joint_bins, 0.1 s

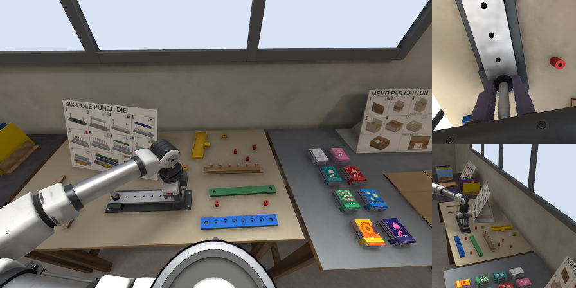R joints -89 97 97 135 90 80 44, 554 129 55, 0 0 -100, 100 0 0, 25. Torso joints 618. Base. Camera 251 -3 612, 71 -2 -71, -3 -100 0

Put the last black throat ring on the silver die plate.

128 128 128 128 128 128 128 92 128 128 128 128
